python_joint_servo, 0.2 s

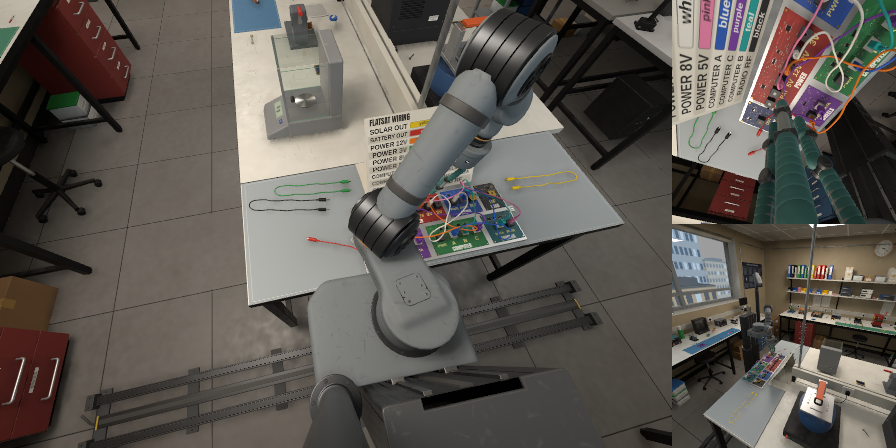R joints -11 68 30 110 -3 56 -62, 422 -207 1056, 6 20 -98, -32 -92 -21, 27. Torso joints 894. Base. Camera 3 157 1708, 46 -8 -89, -17 -98 0
arm.servo_j([-0.191, 1.190, 0.527, 1.920, -0.045, 0.980, -1.082])
arm.gripper.move(0.027)
torso.move(0.894)
base.move(0.000, 0.000, 0.000)

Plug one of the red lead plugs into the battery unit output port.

arm.servo_j([-0.163, 1.216, 0.553, 1.922, 0.008, 1.060, -1.214])
